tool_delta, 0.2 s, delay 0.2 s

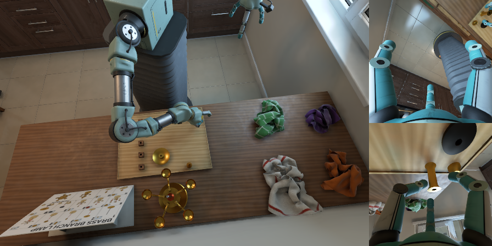R 80 945 435, 47 85 25, 16 -36 92, 57, tips 0 -15 147, 42 24 146, -39 22 147. L 264 584 752, 0 100 0, -34 0 -94, 142, tips 0 82 147, 71 -41 147, -71 -41 147. Base. Camera 1010, -2 92 39, 100 2 0

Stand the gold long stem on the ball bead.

R500500500500500500486t500507500i488493502m501500499 L500500500 B500500500
